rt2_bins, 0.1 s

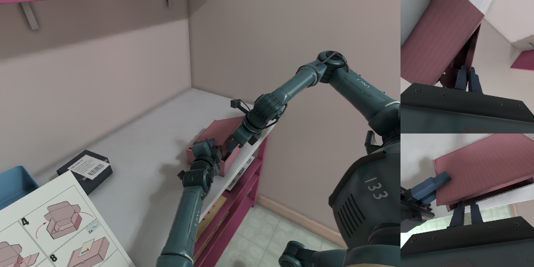R 476 -106 879, 47 1 -88, 1 -100 0, 15. L 535 -72 888, 39 -91 -16, 43 3 90, 7. Base. Camera 203 421 1359, 50 -64 -58, -80 -60 -2

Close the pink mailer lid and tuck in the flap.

0 126 128 125 128 128 128 221 127 128 126 128 121 129 240 128 128 128
